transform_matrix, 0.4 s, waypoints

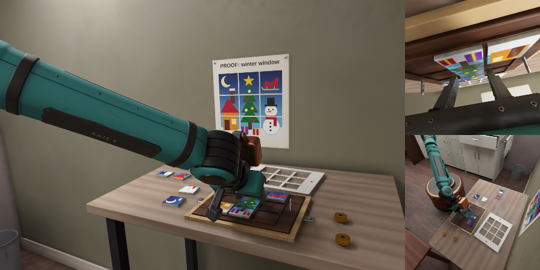R 734 -534 36, 76 -8 -65, 10 99 0, 54. Camera 93 -699 326, 90 39 -20, 39 -92 -6
matrix: -0.644 0.103 0.758 0.734 0.069 0.995 -0.077 -0.534 -0.762 0.003 -0.647 0.036; gripper: 0.054

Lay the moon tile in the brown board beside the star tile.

matrix: -0.645 0.099 0.758 0.732 0.064 0.995 -0.076 -0.524 -0.762 0.000 -0.648 0.060
